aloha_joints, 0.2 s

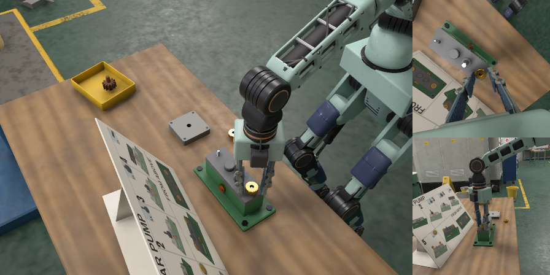R joints -30 47 -20 67 16 68 130, 613 205 106, 0 0 -100, -87 49 0, 38. Torso joints 332. Camera 926 619 840, -29 -60 -75, -89 45 -1
[-0.529, 0.825, -0.349, 1.174, 0.275, 1.185, 2.266, 0.28, 0.332]

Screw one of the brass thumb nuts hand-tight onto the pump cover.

[-0.473, 0.814, -0.244, 1.169, 0.193, 1.181, 1.824, 0.28, 0.332]
